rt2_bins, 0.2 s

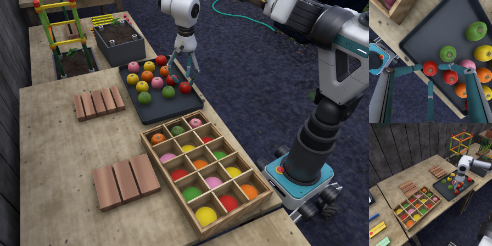R 435 -414 70, 1 0 -100, 18 -98 0, 52, tips 0 -33 200, 28 16 199, -28 16 199. Base. Camera 927 348 736, -38 -59 -71, -84 54 1

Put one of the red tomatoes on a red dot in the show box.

0 128 128 126 128 128 128 179 128 128 128 128 128 128 128 128 128 128 128 128
